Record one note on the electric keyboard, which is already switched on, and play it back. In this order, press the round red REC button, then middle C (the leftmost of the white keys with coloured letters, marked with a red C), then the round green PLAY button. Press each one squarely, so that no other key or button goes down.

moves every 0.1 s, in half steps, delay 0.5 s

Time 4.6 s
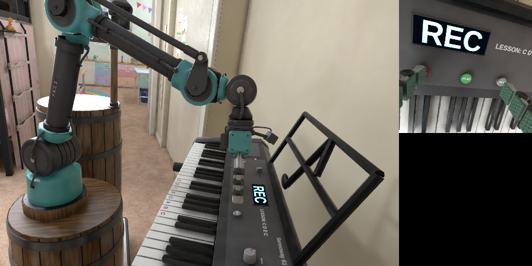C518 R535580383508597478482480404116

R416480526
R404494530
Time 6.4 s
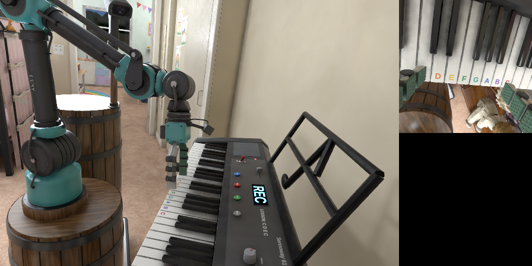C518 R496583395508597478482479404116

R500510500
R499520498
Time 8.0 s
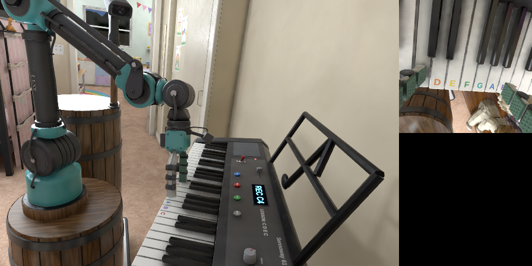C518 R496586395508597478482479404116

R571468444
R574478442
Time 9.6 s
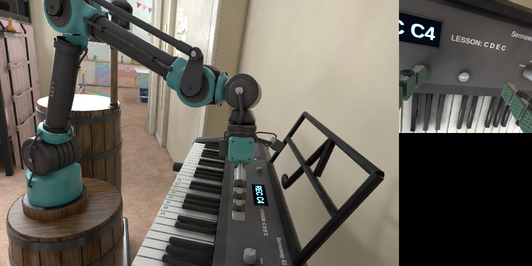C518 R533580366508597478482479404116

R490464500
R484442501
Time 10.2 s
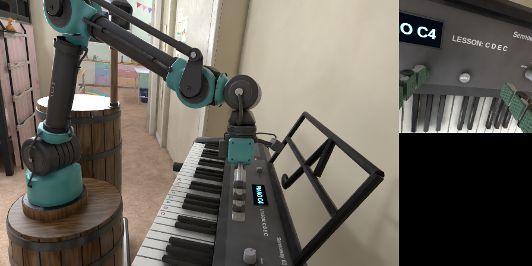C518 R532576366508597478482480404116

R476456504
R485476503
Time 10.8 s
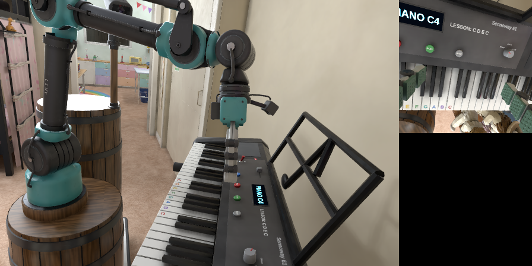C518 R524557368508597478482479404116

hold
hold
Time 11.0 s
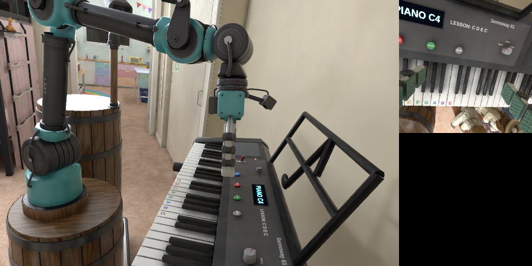C518 R524556368508597478482479404116

hold
hold
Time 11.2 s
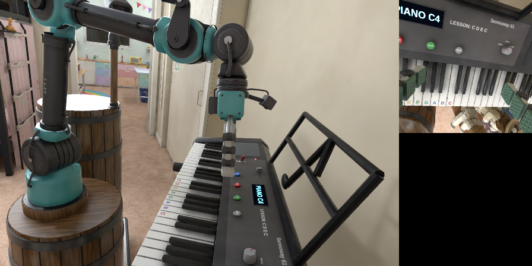C518 R524556368508597478482479404116

hold
hold
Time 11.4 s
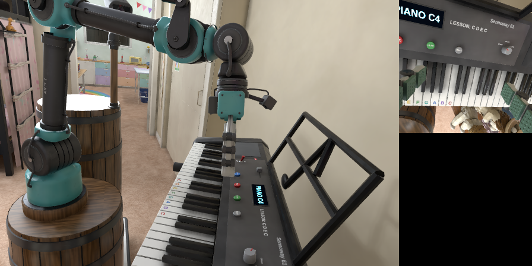C518 R524556368508597478482479404116

hold
hold
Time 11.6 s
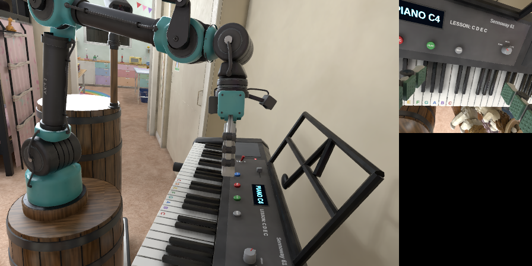C518 R524556368508597478482479404116

hold
hold
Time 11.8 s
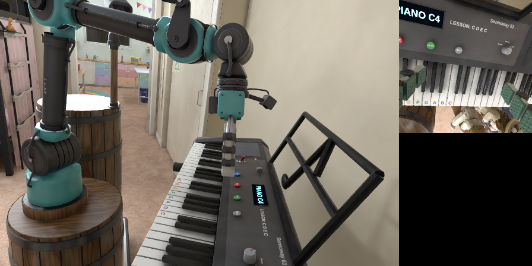C518 R524556368508597478482479404116

hold
hold
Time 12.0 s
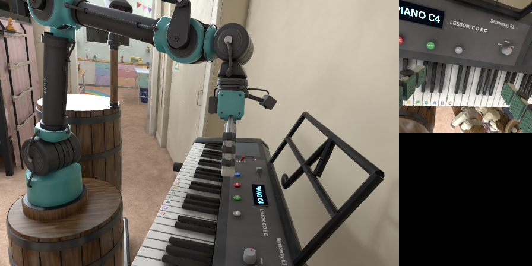C518 R524556368508597478482479404116

hold
hold
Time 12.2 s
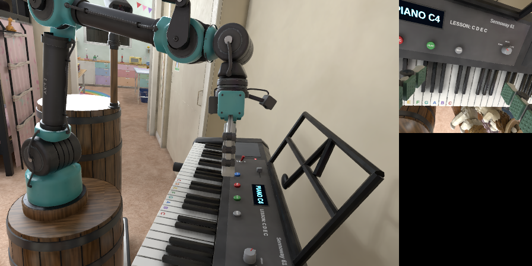C518 R524556368508597478482479404116

hold
hold
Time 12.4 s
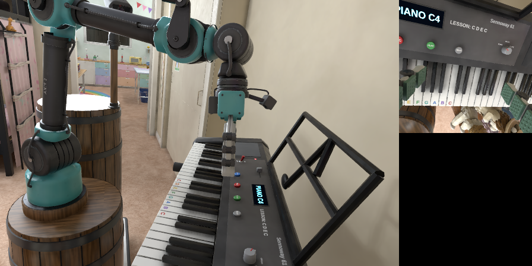C518 R524556368508597478482479404116

done
